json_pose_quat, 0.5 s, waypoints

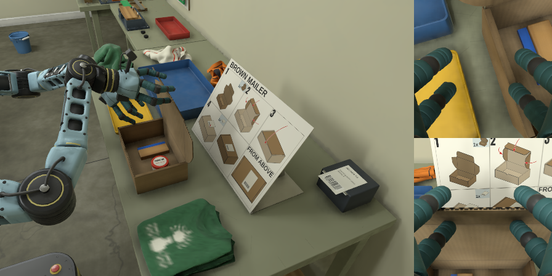R 653 -7 1127, 94 1 -35, 1 -100 0, 55, tips 19 -36 131, 19 35 131, -19 35 131, -19 -35 131. L 592 158 952, 62 -20 -76, -30 -95 0, 54, tips 19 35 131, 19 -35 131, -19 -35 131, -19 34 131. Base. Camera 463 -745 1579, 31 70 -64, 92 -39 2
{"right": {"position": [0.653, -0.007, 1.127], "rotation": [0.002, -0.821, -0.003, -0.572], "gripper": 0.055, "thumb": [0.019, -0.036, 0.131], "index": [0.019, 0.035, 0.131], "middle": [-0.019, 0.035, 0.131], "ring": [-0.019, -0.035, 0.131]}, "left": {"position": [0.592, 0.158, 0.952], "rotation": [0.054, 0.928, -0.141, 0.341], "gripper": 0.054, "thumb": [0.019, 0.035, 0.131], "index": [0.019, -0.035, 0.131], "middle": [-0.019, -0.035, 0.131], "ring": [-0.019, 0.034, 0.131]}, "base": [0.000, 0.000, 0.000]}

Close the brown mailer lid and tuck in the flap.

{"right": {"position": [0.631, -0.007, 1.100], "rotation": [0.005, -0.728, -0.003, -0.686], "middle": [-0.019, 0.036, 0.131], "ring": [-0.019, -0.036, 0.132]}, "left": {"position": [0.592, 0.158, 0.948], "rotation": [0.051, 0.929, -0.143, 0.338], "gripper": 0.055, "thumb": [0.019, 0.036, 0.131], "ring": [-0.019, 0.038, 0.132]}}
